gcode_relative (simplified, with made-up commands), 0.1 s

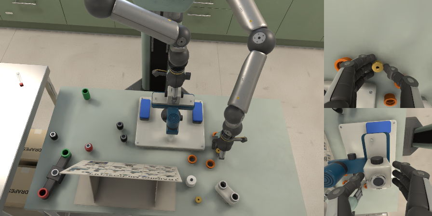R 442 78 219, -2 1 -100, -100 0 2, 66, tips 0 -42 144, 23 42 147, 0 42 147, -23 42 147. L 615 308 18, 0 -1 -100, 100 0 0, 23, tips 0 20 144, 23 -15 146, 0 -20 147, -23 -16 146. Base. Camera 1149 10 1182, -54 2 -84, -4 100 5

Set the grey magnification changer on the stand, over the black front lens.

T1 G91 G1 X0.0 Y0.0 Z0.0 A0.0 B0.0 C0.0 S72.7
T2 G91 G1 X0.0 Y0.0 Z0.0 A0.0 B0.0 C0.0 S8.3
